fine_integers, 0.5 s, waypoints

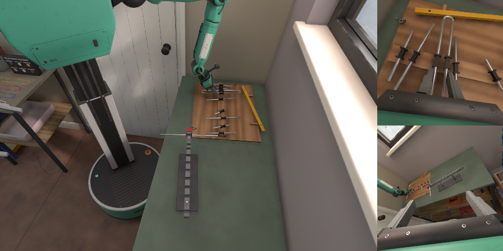R 363 -233 471, 33 82 -47, 74 -53 -40, 110. L 128 662 60, 31 49 -82, 85 -53 1, 29. Base. Camera 911 -9 908, -56 34 -76, 51 86 1
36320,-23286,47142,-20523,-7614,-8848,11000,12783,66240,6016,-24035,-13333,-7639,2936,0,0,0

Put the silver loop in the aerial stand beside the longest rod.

36337,-23372,47122,-20510,-7613,-8859,11000,18498,58184,11389,-24034,-13330,-7611,0,8,-15,-5
